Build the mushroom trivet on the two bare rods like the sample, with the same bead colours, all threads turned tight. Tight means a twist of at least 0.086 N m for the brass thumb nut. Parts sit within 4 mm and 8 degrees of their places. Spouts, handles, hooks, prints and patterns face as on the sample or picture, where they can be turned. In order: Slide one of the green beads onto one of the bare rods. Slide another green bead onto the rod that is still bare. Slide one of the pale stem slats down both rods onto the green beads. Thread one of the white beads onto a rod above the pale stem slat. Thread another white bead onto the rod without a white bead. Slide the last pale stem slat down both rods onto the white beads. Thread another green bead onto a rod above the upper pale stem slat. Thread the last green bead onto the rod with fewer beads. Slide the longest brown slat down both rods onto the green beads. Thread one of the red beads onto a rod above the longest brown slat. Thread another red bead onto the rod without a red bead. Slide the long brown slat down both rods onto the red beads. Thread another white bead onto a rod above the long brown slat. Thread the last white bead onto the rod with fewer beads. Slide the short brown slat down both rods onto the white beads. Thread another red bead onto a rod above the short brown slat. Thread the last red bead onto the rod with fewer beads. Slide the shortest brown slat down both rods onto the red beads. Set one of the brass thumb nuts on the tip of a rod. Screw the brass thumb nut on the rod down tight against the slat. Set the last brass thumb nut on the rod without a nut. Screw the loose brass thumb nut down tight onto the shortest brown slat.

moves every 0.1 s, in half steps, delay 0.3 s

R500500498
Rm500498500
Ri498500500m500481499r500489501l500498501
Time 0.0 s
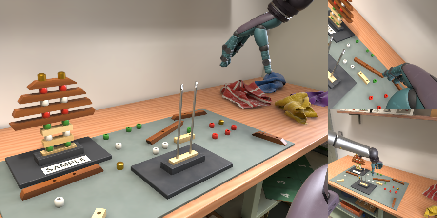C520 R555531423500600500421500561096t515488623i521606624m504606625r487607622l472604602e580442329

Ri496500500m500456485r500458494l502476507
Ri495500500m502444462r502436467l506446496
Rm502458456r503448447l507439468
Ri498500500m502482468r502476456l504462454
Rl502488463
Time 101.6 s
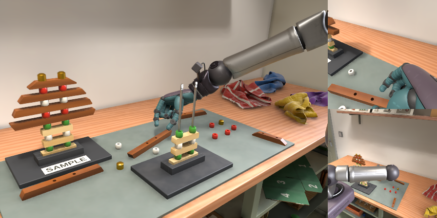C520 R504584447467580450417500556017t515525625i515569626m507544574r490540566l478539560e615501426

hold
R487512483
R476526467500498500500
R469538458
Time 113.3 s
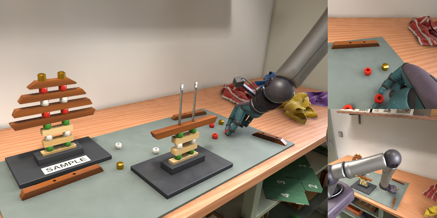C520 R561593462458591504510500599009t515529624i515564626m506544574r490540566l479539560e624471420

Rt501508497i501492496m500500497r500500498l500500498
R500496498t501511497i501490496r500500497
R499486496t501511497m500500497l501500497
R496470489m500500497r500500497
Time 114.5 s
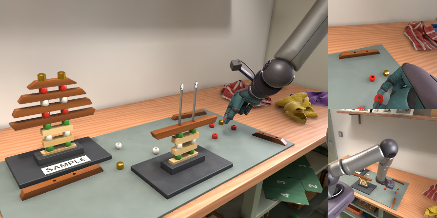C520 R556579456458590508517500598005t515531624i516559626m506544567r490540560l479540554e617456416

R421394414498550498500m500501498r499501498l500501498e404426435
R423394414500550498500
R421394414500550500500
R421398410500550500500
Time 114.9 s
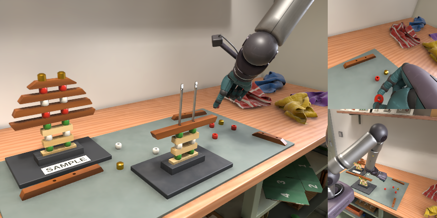C520 R544562444461590518542500591005t515531624i516559626m506544564r491541557l479541552e599441408

R418406403498552502500
R421418391498552500500
R423438378498550500500e413506476
R429458371498548500500
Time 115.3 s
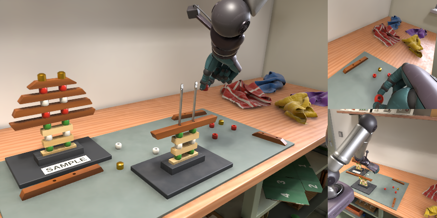C520 R532545431468590529565499576006t515531624i516559625m506545563r490542556l478542551e587431398

R441480379498544500500
R456494400498536500500
R474500434500524500500
R488502465
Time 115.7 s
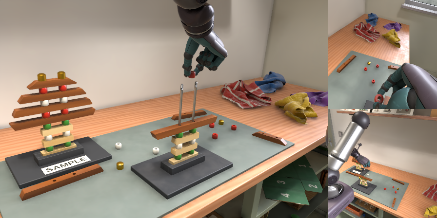C520 R520534414477590536583500555006t515531624i516559625m506545563r490542556l478542551e574430393

hold
R503500496
hold
hold
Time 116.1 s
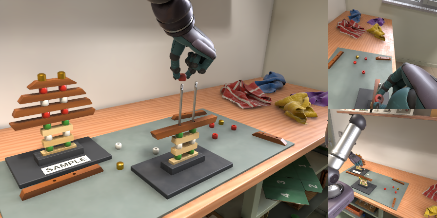C520 R514534401483591539591499541006t515531624i516559625m506545563r490542556l478542551e563434391

R504502501
R504506501498500502500
R506510503
R506512501
R504512501
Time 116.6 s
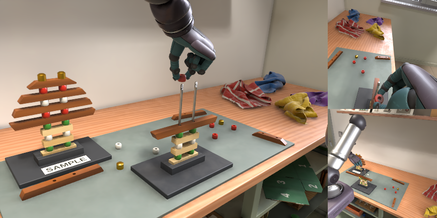C520 R514534401483591539591499541006t515531624i516559625m506545563r490542556l478542551e563434391

R504512501
R502512500
hold
hold
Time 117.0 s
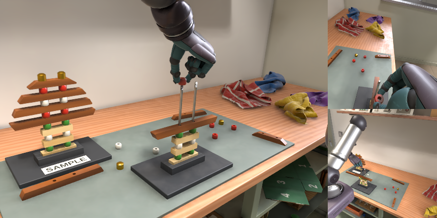C520 R515536401483591538591500540006t515531624i516559625m506545563r490542556l478542551e563435392

hold
hold
hold
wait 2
R506500501
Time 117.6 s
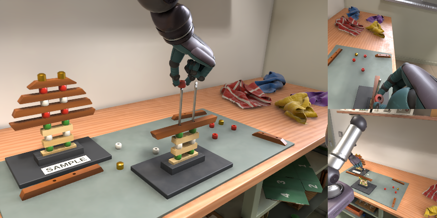C520 R514537401483591538591500540006t515531624i516559625m506545563r490542556l478542551e562436392

hold
Rt502511497i501491497m500500499r500501500
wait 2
R502522498
R502548498
R502582498
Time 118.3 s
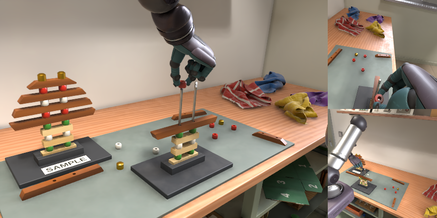C520 R515538401483591538591500540006t515531624i516559625m506545563r490542556l478542551e562436392

R502600500
R504600501
R504586499e461562521
R504562499
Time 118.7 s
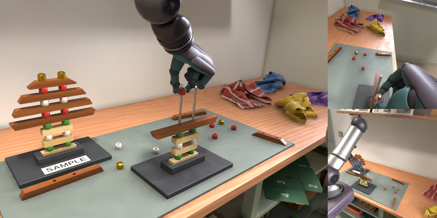C520 R515544401483591538591500540006t516531624i516559625m506545562r490543556l478542551e559440394

R504542499
hold
hold
hold
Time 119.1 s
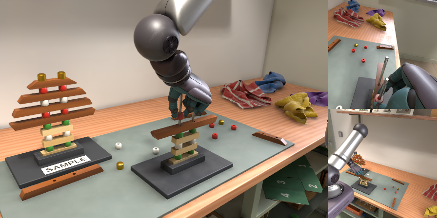C520 R515558401483591538592500540006t516531624i516559625m506545562r490543556l478542551e552449397

hold
Rt501508498i501493498
R504498499t500503499i500498499
R504496499t500499500i500501500
R505494497t500497500i500503500
R507492495t500495500i499505500
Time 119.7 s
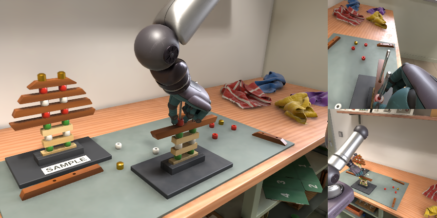C520 R515561401483591538591500541006t516531624i516559625m506545562r490543556l478542551e551451398

R509490494t500492500i499509500m500499505r500500503l500498504
R516480489500494500500t500495500i500507500m500499504r500499504l500499503
R527468485500488500500t500499500i500504500m500499508r500498507l501498506
R544456484500478500500m500500505r500499504l501499504
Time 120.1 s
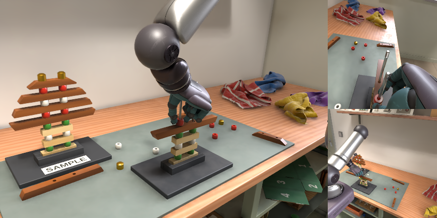C520 R515561401483591538591500541010t515528624i515562626m506545562r490543556l478542551e551451398

R563448489500470500500r500501504l500500503
R582450507500462500500m500500502r500500502l500500502
R595458526500456500500m500500502r500500502
R603474548500452500500m500500502e612432490
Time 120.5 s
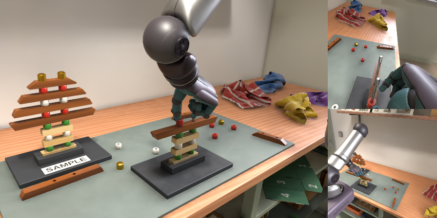C520 R518557399481591537589500545017t515524624i515569626m507544570r490541562l479539557e554446397

R602490562500452500500m500500502r500499501l501500501e613442495
R594508575500452500500r500499501e607462504
R580524582500452500500m500500502e597482514
R565538588500450500500r500500501e586504528
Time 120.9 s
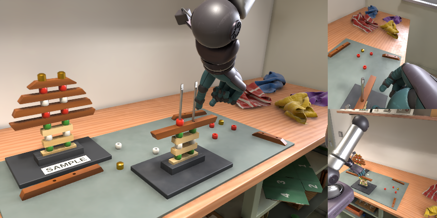C520 R531550402473591532577501564017t515525624i515569626m507544572r490541565l478539558e569434394

R550550591500450500500e578522541
R538560593500450500500e573540554
R527566595502450500500e572554560
R523570596502450500500e574564563
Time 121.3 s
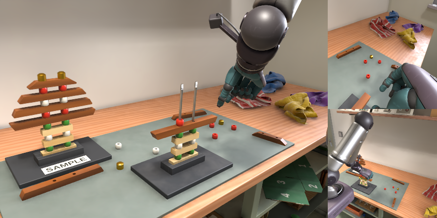C520 R544552414465591524557501582017t515525624i515569626m507544574r490540566l479539559e585430396

R521574595502452500500e576570559
R521576594502452500500
R521576594502452500500
R521578594502450500500
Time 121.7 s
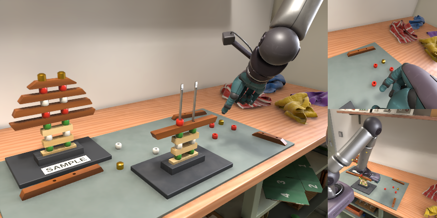C520 R548562429460591513533501594017t515525624i515569626m507544574r490540566l479539559e597437405

R521576592502452500500
R520568579502458500500
R518556565502466500500
R511536541502478500500
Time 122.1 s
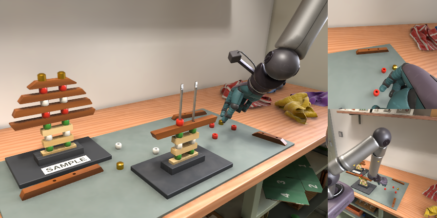C520 R551574443458591502507501600017t515525624i515569626m507544574r490540566l479539559e609448413

hold
R503506507
hold
hold
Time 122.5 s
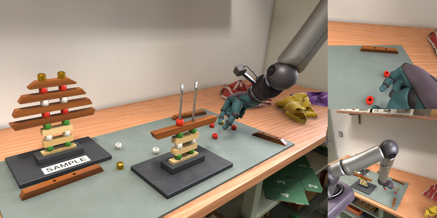C520 R554584453458591494486500599017t515525624i515569626m507544574r490540566l479539559e620460417

hold
hold
R498498498
R496498497
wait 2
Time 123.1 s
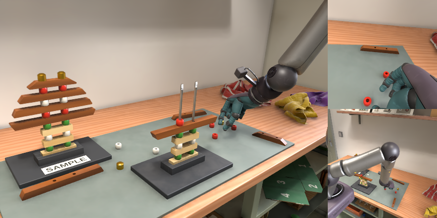C520 R554585455458591493484500599017t515525624i515569626m507544574r490540566l479539559e622462417

hold
hold
R487512493
R477526492
R471538491
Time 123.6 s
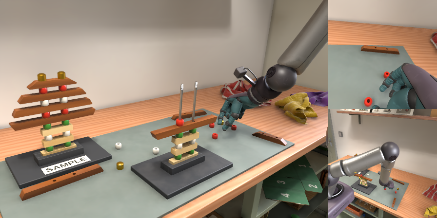C520 R554585454458591493484500599017t515525624i515569626m507544574r490540566l479539559e621462418

R473540493
R483534495500500500500
R491526496
hold
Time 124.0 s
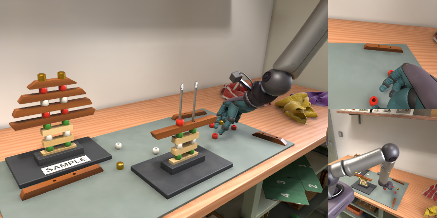C520 R551589454458591493484500599017t515525624i515569626m507544574r490540566l479539559e619465419

hold
R500502498
R500500498
hold
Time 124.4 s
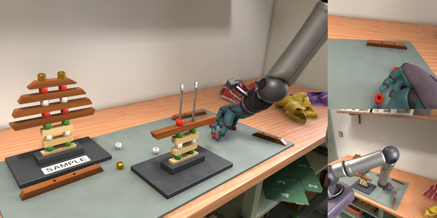C520 R549593453458591493484500599017t515525624i515569626m507544574r490540566l479539559e616469422

hold
Rt500505500i500494500
hold
Ri500494500
Rt500504500i501494500
Rt500504500i501494500
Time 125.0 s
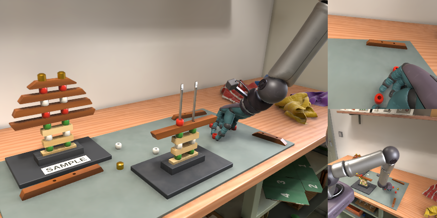C520 R549594453458591493484500599013t515527624i515567626m507544574r490540566l479539559e616470422

Ri501494500
Rt500502499i500496498
Rt500507498i501492497m500500498r500500498l500500499
Rt500510497i501490496m500500497r500500497l500500497
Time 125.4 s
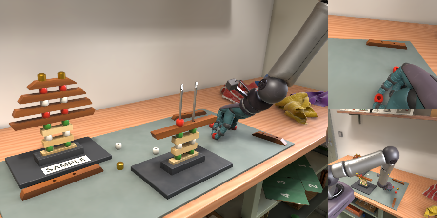C520 R549594453458591493484500599007t516531625i516561626m507544575r490540566l479539559e616469422

Rt501511497
R501492496m500500497r500500497
R501480494m500500497r500500497l501501498
R498458489500498500500m500500497l501501498
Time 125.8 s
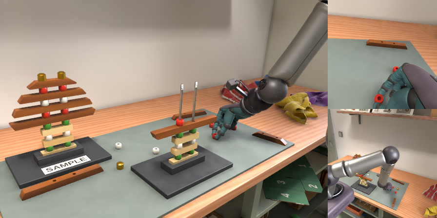C520 R549594453458591493484500599005t515531624i516559625m507544572r490540564l479539557e616469422

R495434483500496500500m500500497r500500497l501501498
R488412475500492500500m500500497l500500498
R480392466500490500500m500500497r500501497l500500498
R471380458500488500500
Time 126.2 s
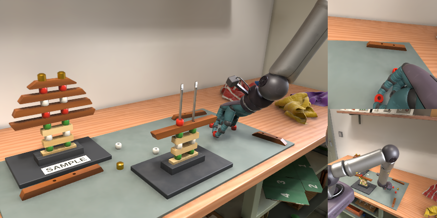C520 R549590453458591493484500599005t515531624i516559625m507544569r490540561l479540555e616467421

R463376450500486500500m500500497r500501498l500501498
R456376443500486500500
R453380438500486500500t502510497m500500497r499501498
R452382432500486500500
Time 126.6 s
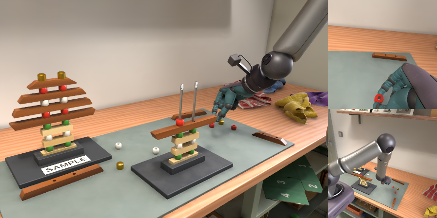C520 R546573448459591491479500598005t515531624i516559625m507544566r490541558l479540553e615453415

R452386428500486502500
R456390420500486502500
R457396415498486502500
R455408406498486500500
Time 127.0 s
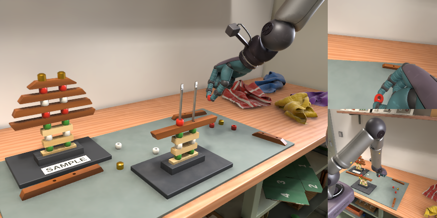C520 R538554438460591488471500596005t516531624i516559625m507544563r490542556l478541551e611435402

R451426395500488500500
R451450395500488500500
R457472406500490500500
R468490431500492500500
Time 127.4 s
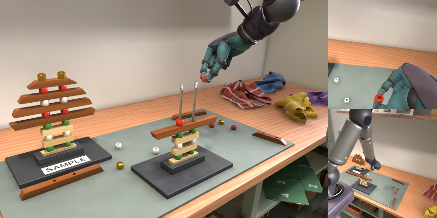C520 R531538425460591485465500594005t516532624i516559625m507544563r490542556l478541551e608421386

R481498460
R493500480
hold
hold
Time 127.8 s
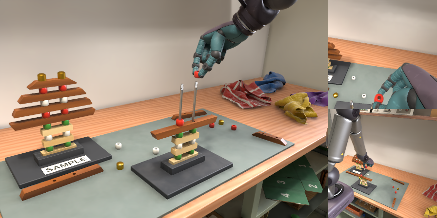C520 R524534411461591483460500592005t516532624i516559625m507544563r490542556l478541551e602415374

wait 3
R502502500
R502506500
R500510500
R500512500
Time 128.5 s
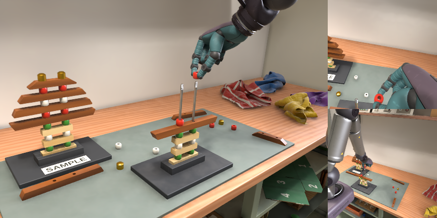C520 R524534409461591483459500591005t516532624i516559625m507544563r490542556l478541551e601415373

R500514500
R502514500
R502512498
R502508498
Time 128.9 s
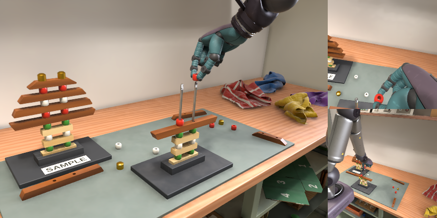C520 R523535409462591483459500591005t516532624i516559625m507544563r490542556l478541551e600415375

R502504498
hold
hold
hold
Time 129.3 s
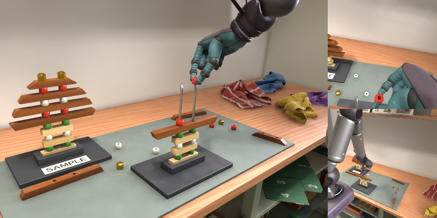C520 R523537410461591483459500591005t516532624i516559625m507544563r490542556l478541551e599416377

hold
hold
R504500499
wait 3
R502522500e501516537
R502548500e494534566
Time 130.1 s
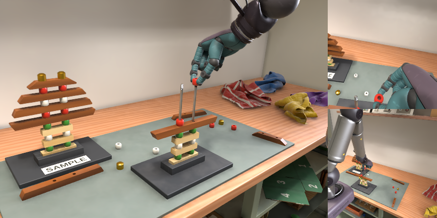C520 R524538410461591483459500591005t516532624i516559625m507544563r490542556l478541551e599417378

R502582500e481560602
R502602500e472580617
R502602498e469586610
R503588496500500500500e475580591
R503564496e480560563
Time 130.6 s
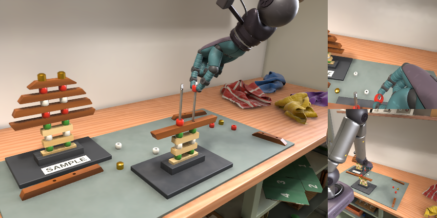C520 R524544410461591483459500591005t516532624i516559625m507544563r490542556l478541551e598421386

R503542496e488540541
Re492522523
R502510498
hold
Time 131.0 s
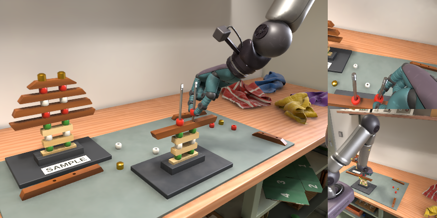C520 R524558410461591482459500591005t516532624i516559625m507544563r490542556l478541551e594433402

hold
hold
hold
R500496498t501505499i501495499
